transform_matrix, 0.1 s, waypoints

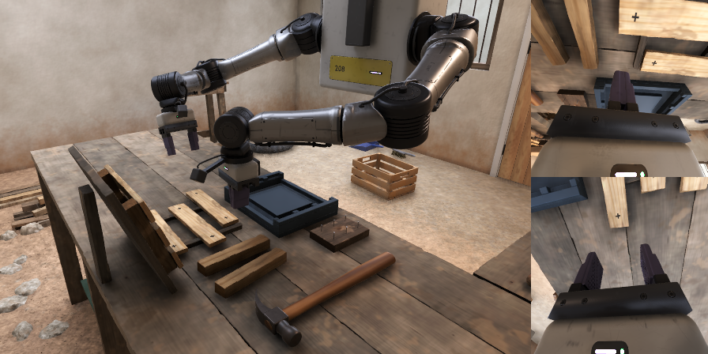R 535 -258 138, 4 33 -94, 99 -11 0, 60. L 578 44 98, -2 0 -100, -21 -98 0, 0. Base. Camera 1063 655 493, -62 -67 -40, -73 68 -1
right matrix: 0.108 0.993 0.038 0.535 0.936 -0.115 0.333 -0.258 0.335 0.000 -0.942 0.138; gripper: 0.060
left matrix: 0.979 -0.205 -0.021 0.578 -0.205 -0.979 0.002 0.044 -0.021 0.003 -1.000 0.098; gripper: 0.000
base: 0.000 0.000 0.000

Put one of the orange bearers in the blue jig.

left matrix: 0.993 -0.119 -0.010 0.605 -0.119 -0.993 0.001 0.073 -0.010 0.000 -1.000 0.088; gripper: 0.040
